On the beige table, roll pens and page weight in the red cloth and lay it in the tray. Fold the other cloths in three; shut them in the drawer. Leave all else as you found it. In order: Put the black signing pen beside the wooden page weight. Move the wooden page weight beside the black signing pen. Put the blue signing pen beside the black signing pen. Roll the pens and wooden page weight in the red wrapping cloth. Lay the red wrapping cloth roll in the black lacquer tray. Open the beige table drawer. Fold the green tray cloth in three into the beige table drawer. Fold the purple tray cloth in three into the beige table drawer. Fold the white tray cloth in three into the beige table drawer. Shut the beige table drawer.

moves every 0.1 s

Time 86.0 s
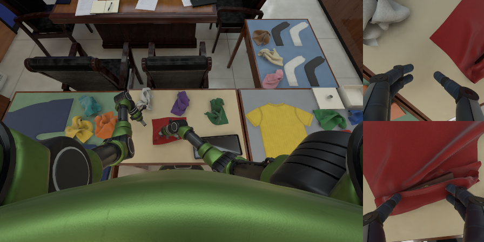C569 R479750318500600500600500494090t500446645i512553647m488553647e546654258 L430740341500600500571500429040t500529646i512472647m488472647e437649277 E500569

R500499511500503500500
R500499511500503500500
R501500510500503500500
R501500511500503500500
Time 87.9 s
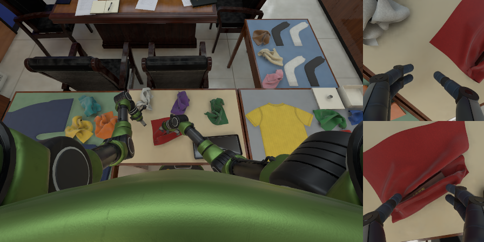C569 R481745324500600500599500488085t500449645i512551647m488550647e546653260 L430740341500600500571500429040t500529646i512472647m488472647e437650277 E500569

R517481491500492500500t500512500m500488500
R521481489500489500500t500512500i500488500m500488500
R524481488500488500500t500512500i500488500m500488500
R526481487500487500500t500512500i500488500m500488500
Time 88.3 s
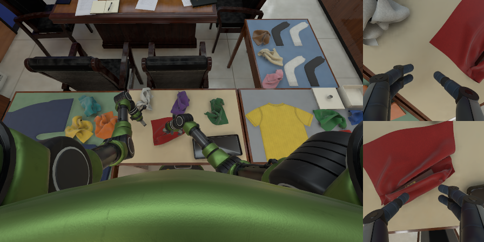C569 R487739321500600500600500500054t500464645i512536647m488535647e551654254 L430740341500600500571500429040t500529646i512472647m488472647e437650277 E500569

R527481487500487500500t500503500i500497500m500497500
R526481487500487500500t500513497i500490498m500490498
R525482487500488500500t500502500i500498500m500498500
R518487490500491500500t500514497i500489498m500489498
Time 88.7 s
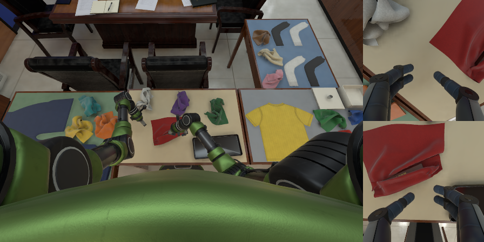C569 R496733317500600500599500514038t500473644i512528646m488528646e555655247 L430740341500600500571500429040t500529646i512472647m488472647e437650277 E500569

Rt500497502i500500501m500500501
Rt500496501
Ri500503501
hold
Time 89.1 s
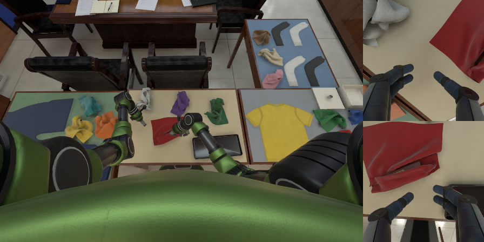C569 R497732316500600500598500517039t500471645i512528647m488527647e556655246 L430740341500600500571500429040t500529646i512472647m488472647e437649277 E500569

Rm500501500
R501500505t500498500i500502500m500503500 L503499499500496500500t500502500i500498500m500498500
R502502515500502500500 L508499501500490500500
R503503525500503500500i500502500 L512499502500484500500
R503504531500504500500 L515500503500480500500
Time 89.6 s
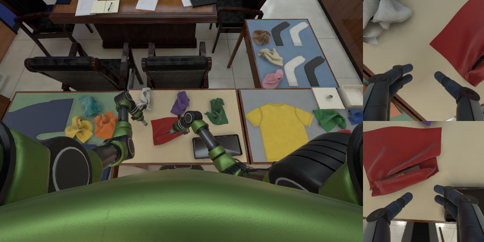C569 R498732320500600500599500516043t500469645i512529647m488530647e554655249 L432740342500600500577500436043t500531646i512470647m488470647e438650276 E500569

R503505534500504500500 L515500504500479500500
R503505534500504500500 L516500504501479500500
R503505533500504500500 L515500504501479500500
R504505531 L516500503501479500500
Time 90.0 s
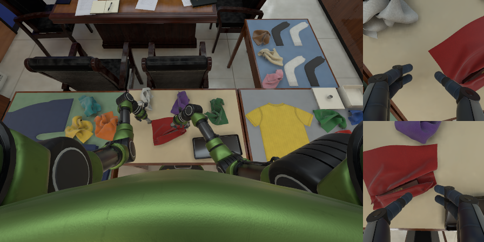C569 R498734331500600499599500511044t500469645i512530647m488530647e551654258 L437740343500600500590500456044t500531646i512470647m488470647e439651273 E500569

R503507529501503499500 L516500502500478499500
R503508526501503499500 L516500503500478499500
R502510523501503500500 L516501503500480500500
R502511520500503500500 L516503503501482500500
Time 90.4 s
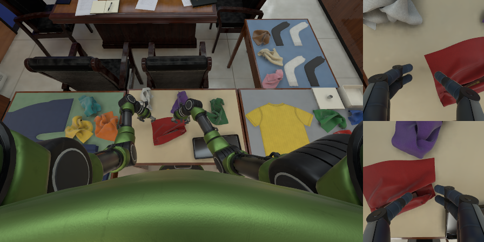C569 R499737340500600500600500508044t500469645i512530647m488530647e548652266 L442741344500600499598500479044t500531646i512470647m488470647e440652270 E500569

R501512519 L516504503501484500500
R501512518500502500500 L516504503501484500500
R501512518500502500500 L516505502500484500500
R501512518501502500500 L516505502500485500500
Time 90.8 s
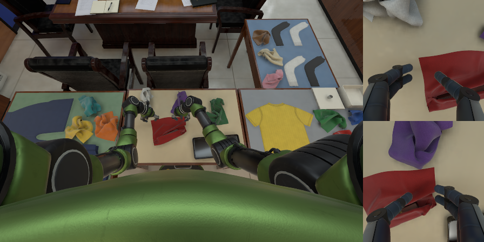C569 R499741347500600499600500505044t500469645i512530647m488530647e545650274 L447742346500600500600500498044t500531646i512470647m488470647e442652267 E500569

R501510515501502500500 L516505502500485500500
R501506509 L516505503501485500500
L514504502501487500500
hold
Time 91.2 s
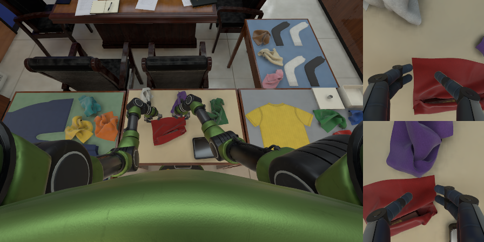C569 R500744351500600500600500504044t500469645i512530647m488530647e544648279 L452744347499600500599501514044t500531646i512470647m488470647e443653265 E500569

hold
L502500499
hold
hold
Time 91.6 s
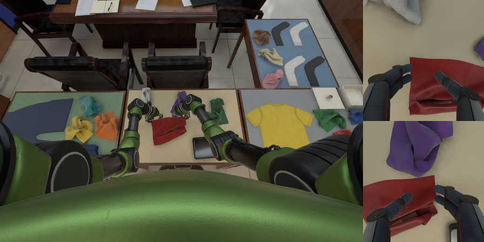C569 R500744351500600500600500504044t500469645i512530647m488530647e544648279 L453745347500600500598500518044t500531646i512470647m488470647e443653265 E500569

R499505501t500503500i500497500m500497500 L500504501t500499500m500501500
R499510502t500507499i500494499m500494499 L499509502500499500500t500493498i500505499m500505499
R498514502500499500500t500502500i500498500m500497500 L498513503t500497500i500503500m500503500
R498515503t500508498i500493498m500493498 L498514505t500491498i500507499m500507499
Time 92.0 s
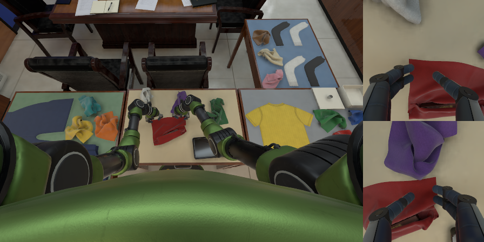C569 R499747352500600500600500504036t500473645i512526646m488526646e542647282 L452748348500600500598500518036t500527645i512473646m488473646e443652267 E500569

R497515503t500498500i500501500m500501500 L498514505500499500500t500501500i500500501m500500501
R498515502500499500500t500498501 L498514504i500499500m500499500
R499513501 L499512503t500504501
R500509500 L500509501
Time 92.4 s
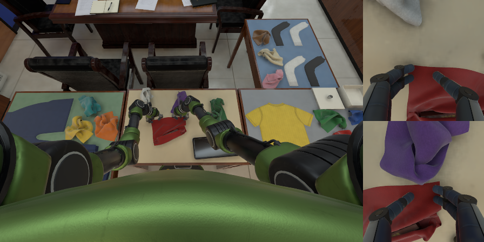C569 R498752353500600500600500505037t500472646i512526646m488526646e540643289 L452752349500600500598500519037t500527645i512474646m488474646e442651272 E500569

R501506499 L500507500
R501505498 L500505499
hold
L501501499
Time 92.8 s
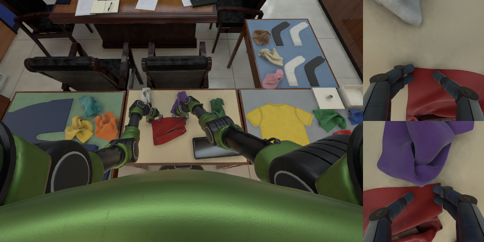C569 R498754353500600500600500505037t500472646i512527646m488527646e538641293 L452754349500600500598500519037t500528645i512473646m488473646e442651274 E500569

R500501498t500506498i500496499m500496499 L501501499t500493498i500505499m500505499
R499501498t500514496i500491498m500491498 L502501499t500484495i500512497m500512497
R498501499t500523491i500483495m500483495 L503501499t500475490i500519494m500520494
R498500499t500527488i500478493m500478493 L503500500t500474488i500521492m500522492
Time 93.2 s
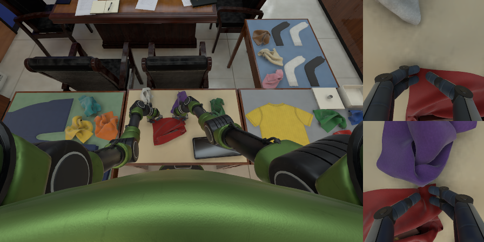C569 R498755353500600500600500505007t500490639i512515643m488515643e538640293 L452754349500600500598500519003t500508638i512488642m488488642e442650274 E500569

R498499499t500518492i500484495 L503499500t500510505i500494503m500494503
R498498498t500505500i500493499m500493499 L503499500t500517509i500489506m500488506
R498498498t500496505i500500502m500500502 L503499499
R498498498t500494506i500502503m500502503 L503499499t500505503i500496502m500496502
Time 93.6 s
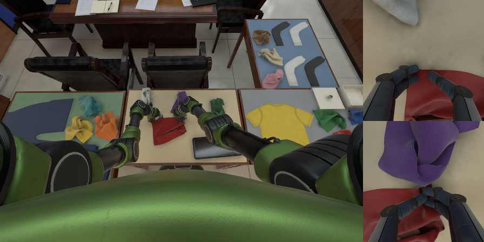C569 R497754353500600500600500505000t500497639i512507642m488507642e537640294 L453754350500600500598500519018t500518644i512482646m488483646e442650275 E500569

R498499499t500492505i500504503m500504503 Lt500499500i500502500m500501500
R498499499t500490505i500507503m500507503 L503501499t500493498i500506498m500506498
R498499499t500489504i500508503m500508503 L503501499t500486494i500512496m500512496
R498499498t500493503i500505502m500505502 L503500499t500481491i500516494m500516494
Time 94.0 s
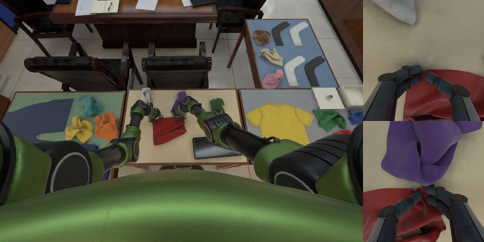C569 R496754353500600500600500505009t500487644i512513645m488513646e537639294 L454755350500600500598500519001t500508641i512490644m488491643e443650275 E500569

R498500498t500495502i500504502 L503499500t500482491i500516494m500516494
R498500497m500502501 Lt500491497i500509497m500509497
Rt500496501i500503501m500502501 L502499500t500498501i500502500m500504499
Ri500503501 Lt500502503i500499502m500501501
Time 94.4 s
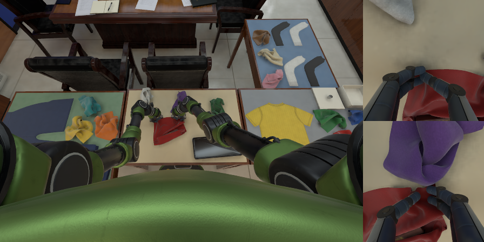C569 R495754353500600500600500505013t500485645i512515646m488515646e536639295 L454754350500600500598500519000t500503640i512494643m488495643e443650275 E500569

Rt500496501m500502501 Lt500503503i500498502m500500501
Rt500496502 Lt500504503m500499502
Lt500513505i500491503m500491503
Rt500496502i500503502
R501501498t500495502 Lm500491502
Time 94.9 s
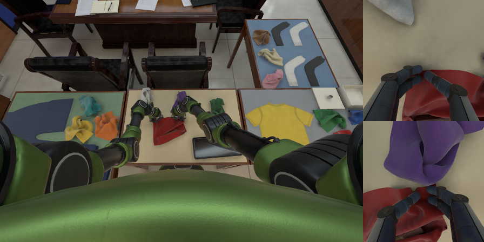C569 R495754353500600500600500505013t500485645i512515647m488515647e536639295 L455754350500600500598500519006t500512644i512488646m488489646e443650275 E500569

Lt500506501m500494501
Ri500503501 Lt500505501m500495501
Lt500505501i500499500
R501500498t500495501 Lt500498501i500505500m500503500
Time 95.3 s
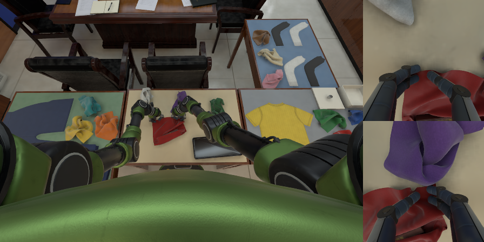C569 R495754353500600500600500505013t500485646i512515647m488515647e536639296 L454754350500600500598500519014t500516645i512485647m488485647e443650275 E500569

R501498498 Lt500497501m500505500
R501495498t500490501i500508501m500506500 Lt500496500i500506500
R499493498t500481500i500518500m500515500 Lt500495500i500506500m500505500
R496493499t500486499i500514499 Lt500495500i500506500m500505500
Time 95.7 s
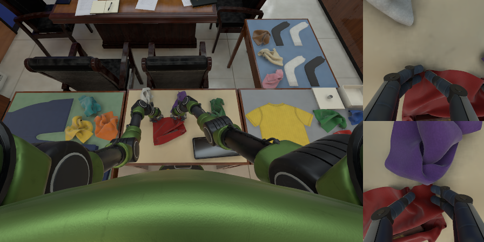C569 R495753353500600500600500505037t500471646i512526647m488524647e537641292 L455754350500600500598500519002t500510645i512492647m488490647e443650275 E500569

R495494500t500494499i500507499m500508500 Lt500496500i500506500m500505500
R494495499t500501500 Lt500496500i500506499m500505500
R494496500i500499500 Lt500496501i500505500m500505500
R495496499t500502500 Lt500496501m500505500
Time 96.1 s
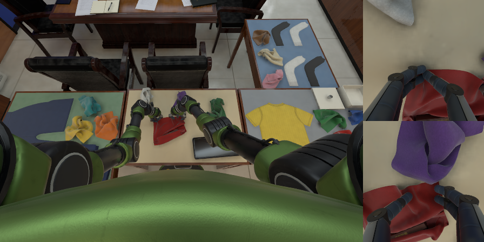C569 R493751353500600500600500505043t500469646i512530647m488529647e537641292 L455754350500600500598500519000t500506646i512497648m488495647e443650275 E500569

L500502498500500500500t500495500m500505500
Lt500492496i500508496m500507497
Lt500480489i500517491m500516492
R499500500 Lt500471480i500525485m500524485
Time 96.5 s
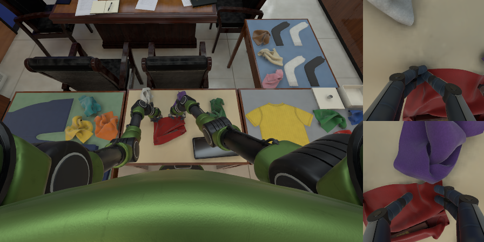C569 R492751353500600500600500505042t500470646i512529647m488529647e536641292 L454754350500600500598500519000t500503645i512499647m488498647e443650275 E500569

R498504500 Lt500471479i500525484m500525485
R498507500 L501501498t500473481i500524485
R499507500 Lt500476483i500521487m500522487
R500505499 Lt500477484i500519488
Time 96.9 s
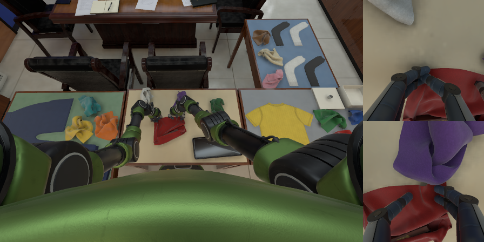C569 R492753353500600500600500505042t500470646i512529647m488529647e534638296 L455754350500600500598500519000t500498642i512504644m488500645e443650275 E500569

R501503499
Re493485518
R502500498
hold
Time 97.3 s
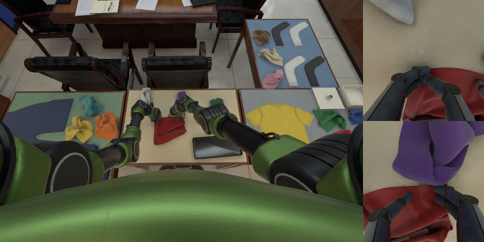C569 R492754354500600500600500505042t500470645i512529647m488529647e532633302 L455754350500600500598500519000t500498642i512504644m488501645e443650275 E500569

Re499497503
Rt500501500i500499500m500499500
Rt500508498i500494499m500494499
Rt500514496i500490497m500489497
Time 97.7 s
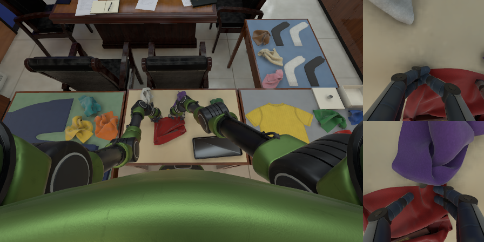C569 R492754354500600500600500505035t500474645i512526646m488526646e531632303 L455754350500600500598500519000t500498642i512504644m488501645e443650275 E500569

Rt500516495i500487497m500487497
Rt500511497
Rt500503500i500496500m500496500
Rt500499502
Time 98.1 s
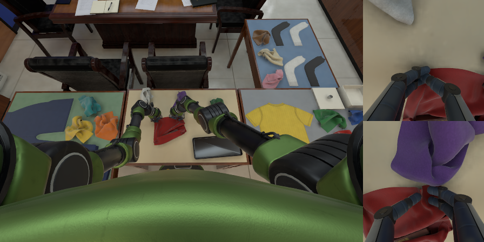C569 R492754353500600500600500505013t500486641i512516644m488516644e531632303 L455754350500600500598500519000t500498642i512504644m488501645e443650275 E500569

Rt500496503i500503502m500502502
Rt500492503i500506502m500506502
Rt500491503i500507502m500507502
Rt500492502i500506502m500507502
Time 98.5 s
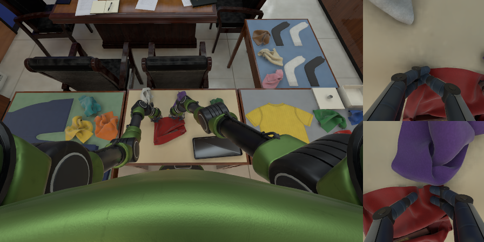C569 R492754353500600500600500505025t500479645i512521646m488521646e531632303 L455754350500600500598500519000t500498642i512504644m488501645e443650275 E500569

Rt500494501i500505501m500506501
Rt500497501i500502501m500503501
Rt500498501
Rt500503500i500498500m500498500
Rt500508497i500494498m500493498
Rt500514495i500489497m500489497
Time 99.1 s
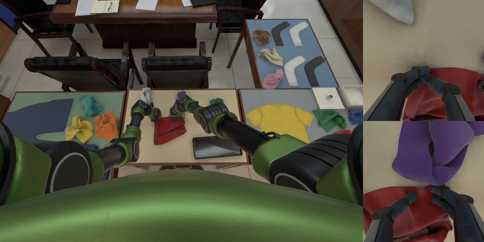C569 R492754354500600500600500505025t500479645i512521646m488521646e531632303 L455754350500600500598500519000t500498642i512504644m488501645e443650275 E500569

Rt500518492i500485495m500485495
Rt500517493i500486495m500486495
Rt500511496i500490497m500490497
Rt500503501i500496500m500496500
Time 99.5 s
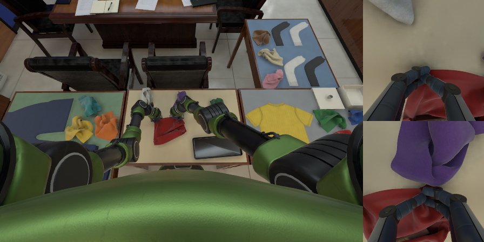C569 R492754353500600500600500505000t500497638i512506641m488507642e531632303 L455754350500600500598500519000t500498642i512504644m488501645e443650275 E500569

Rt500498503i500500502m500498501
Ri500501502m500499501
Rt500497503i500502502m500500501
Rt500497502m500501501
Rt500497502i500502501m500502501
Rt500499501i500500501m500500501
Rt500503499i500497499m500497499
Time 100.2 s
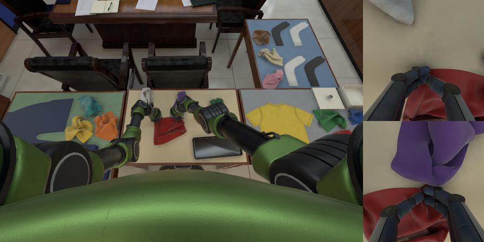C569 R492754353500600500600500505000t500493643i512508645m488508645e531632303 L455754350500600500598500519000t500498642i512504644m488501645e443650275 E500569

Rt500508496i500493497m500493497
Rt500517491i500486494m500486494
Rt500520487i500483491m500483491
Rt500518489m500483492
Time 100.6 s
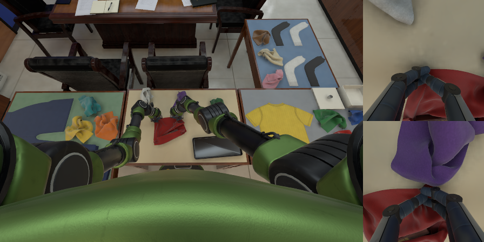C569 R492754353500600500600500505000t500500639i512502643m488502643e531632303 L455754350500600500598500519000t500498642i512504644m488501645e443650275 E500569

Ri500485492
hold
Rt500515491
Rm500486492
Rt500516491
Ri500485493m500485492
Rt500516490
hold
Rt500517489i500484491
R500499498m500484491
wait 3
R500497498e506513486 L500497499
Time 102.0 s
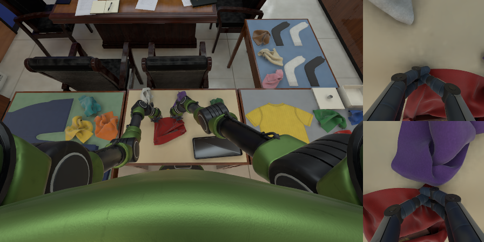C569 R492754353500600500600500505000t500501639i512501643m488501643e531632302 L455754350500600500598500519000t500498642i512504644m488501645e443650275 E500569

R501494497e512523472 L500495498
R501492496 L500493498
R502489494 L501491496
R501488493500499500500 L501489494500499500500
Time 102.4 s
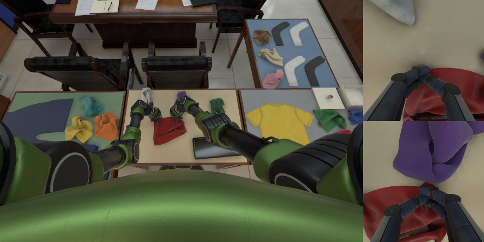C569 R492753352500600500600500505000t500501639i512501643m488501643e535640293 L455753349500600500598500519000t500498642i512504644m488502645e443651272 E500569

R501487492500498500500 L502487492
R501486492500497500500 L502486490500498500500
R501485492500497500500 L502486489
R501485492500497500500 L502485489500498500500
